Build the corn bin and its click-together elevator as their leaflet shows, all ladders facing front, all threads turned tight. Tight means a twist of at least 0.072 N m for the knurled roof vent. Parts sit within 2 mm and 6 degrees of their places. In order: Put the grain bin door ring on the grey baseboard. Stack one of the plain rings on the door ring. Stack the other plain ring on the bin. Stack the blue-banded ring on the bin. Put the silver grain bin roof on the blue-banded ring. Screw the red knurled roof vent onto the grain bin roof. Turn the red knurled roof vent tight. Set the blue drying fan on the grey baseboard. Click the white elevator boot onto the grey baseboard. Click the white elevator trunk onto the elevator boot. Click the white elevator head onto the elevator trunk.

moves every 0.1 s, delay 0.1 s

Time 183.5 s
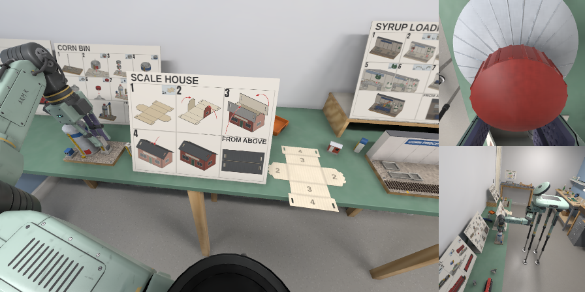C545 R401599358520598498511499599017e418560276 E507545

hold
hold
R500506501
R500501501
R500499500
R501497500500500500500
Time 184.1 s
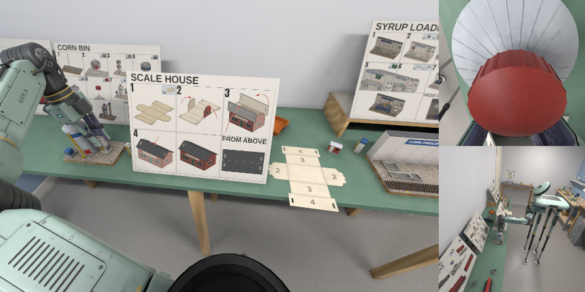C545 R401599357521598498511500599017e419560276 E507545

hold
hold
R501497500500500500512
hold
R500497500
hold
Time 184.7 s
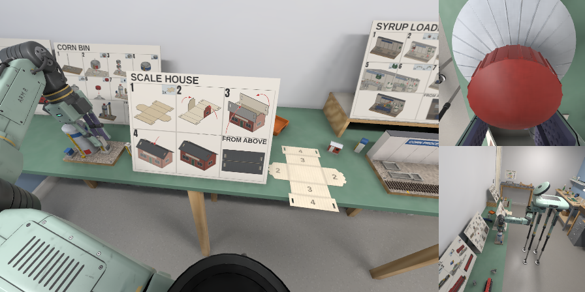C545 R401598357521598498512500599023e419559276 E507545

hold
hold
R497488500
R495475501
R499471501500504500500
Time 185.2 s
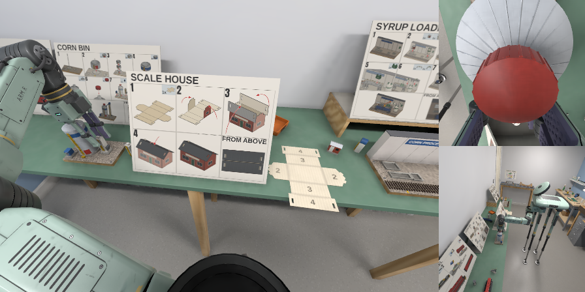C545 R401596357521598497511500599029e419558277 E507545

R506477501500508500511e508486506
R519487501500512501500e503491500
R533498501500516500500e499497494
R540509501500517500500e498496489
R538517500500516500500e497498491
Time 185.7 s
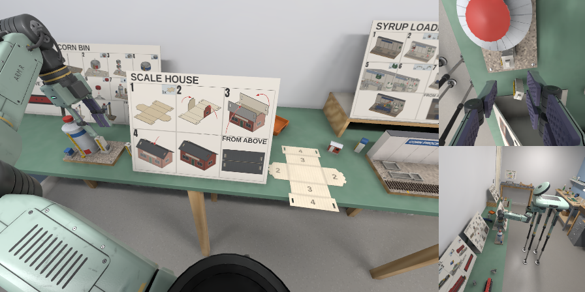C545 R410587358519598494531500595040e421552278 E507545

R528519500500514499500e497504495
R518517500500511498500e497508498
R508510500500506499500e499504499
R503503500e500501499
hold
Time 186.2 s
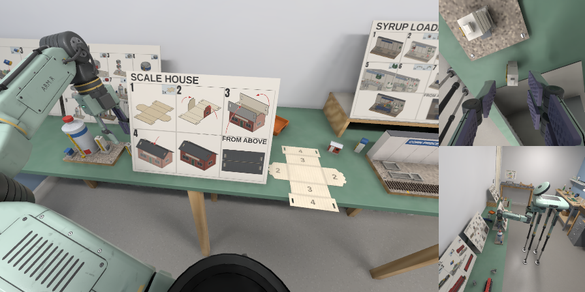C545 R421595358518598490549500587040e420554276 E507545

hold
R501509499
R502517498
R503521498
R503519499
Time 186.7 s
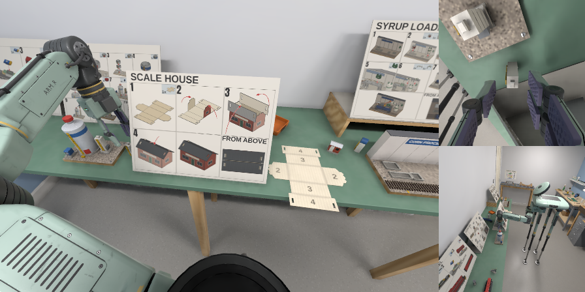C545 R421599358518598490549500587040e419557275 E507545

R503517499
R503515498e497506496
R502509498e498503497
Re500499499
R500500501
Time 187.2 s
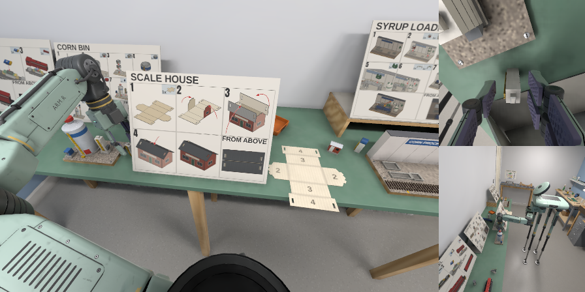C545 R423606357518598490549500587040e418560274 E507545

R499500501500500500469
R500500500
hold
hold
hold
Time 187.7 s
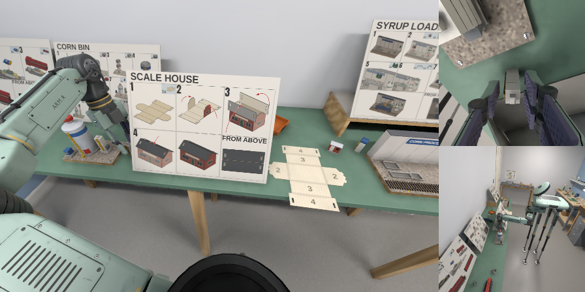C545 R423606357518598490549500587027e418559274 E507545

hold
hold
hold
hold
hold
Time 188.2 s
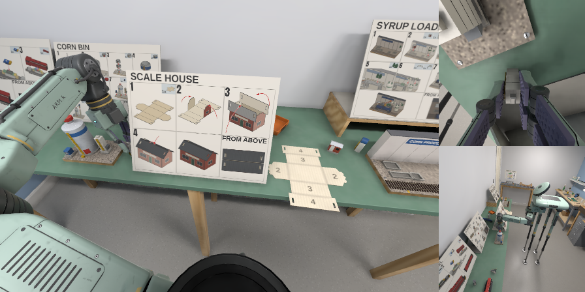C545 R423606357518598490549500587017e418559274 E507545

R498486501500499500500
R495471501500496500500
R486459501500490500500e506481503
R477456500500485500500e508477503
R469457499500483500500e509478506
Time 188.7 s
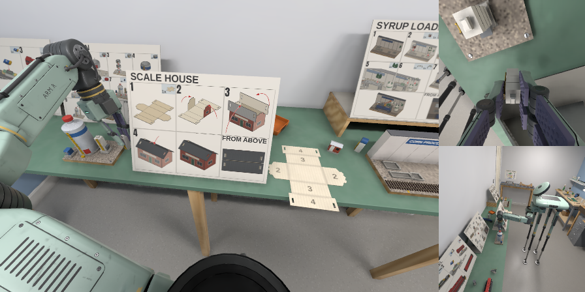C545 R418593357519598492539500592017e420552275 E507545

R466464500500484500500e510483510
R464475501500485500500e509489513
R468488501500487500500e507495512
R479505500500491501500
R492516501500496501500
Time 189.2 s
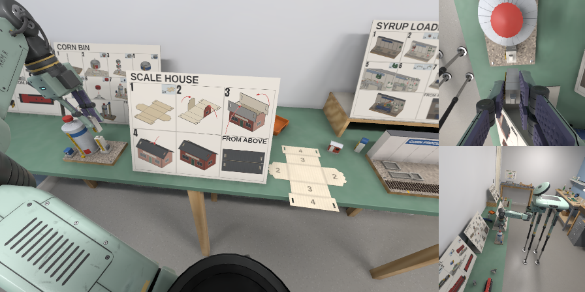C545 R401579357522598498513499599017e424548280 E507545

R499514500
R501506500500499500500
hold
R500500500500500500500
hold
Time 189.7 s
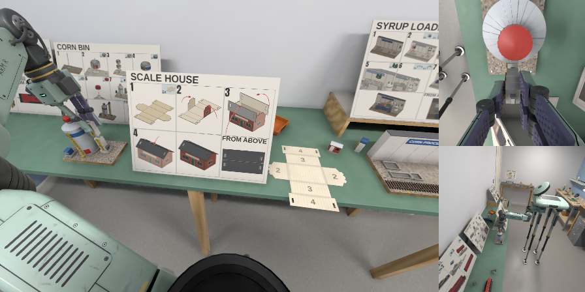C545 R401584357521598498511499599017e423549279 E507545

R499501500
R499502500
R500503501499501501500
R500503501
R500503500500500500500
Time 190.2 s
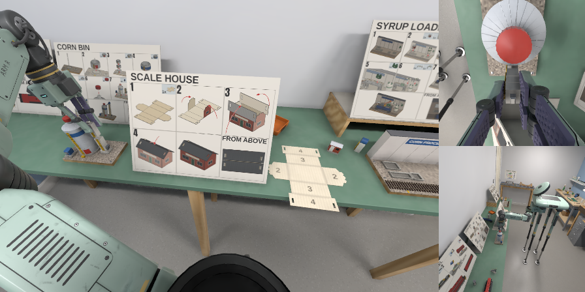C545 R401585357520598497512500599017e423550279 E507545

R500503500
R500504500
R500505500
R500508500
R500507500
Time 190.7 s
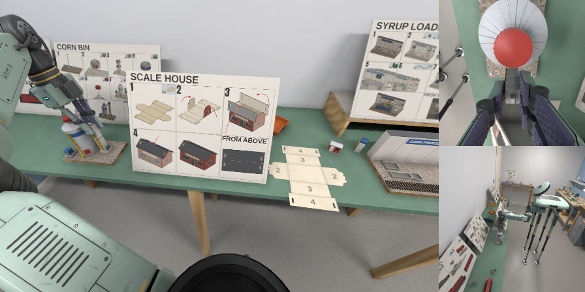C545 R401587357521598498511500599017e422551279 E507545

R500509500
R500511500
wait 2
R499506500
R499502500
R500499500
